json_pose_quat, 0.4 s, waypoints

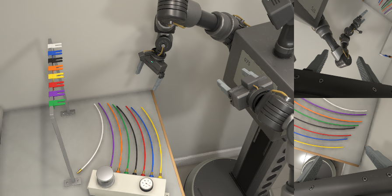R 421 -344 189, 39 3 -92, 31 -95 10, 110. L 324 94 564, -6 -95 -32, 98 0 -20, 73. Camera 829 642 1251, -26 -62 -74, -93 38 1
{"right": {"position": [0.421, -0.344, 0.189], "rotation": [0.016, 0.966, 0.163, 0.200], "gripper": 0.110}, "left": {"position": [0.324, 0.094, 0.564], "rotation": [0.353, 0.532, 0.613, -0.466], "gripper": 0.073}}

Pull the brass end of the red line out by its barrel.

{"left": {"position": [0.368, 0.073, 0.510], "rotation": [0.213, 0.275, 0.807, -0.477], "gripper": 0.016}}
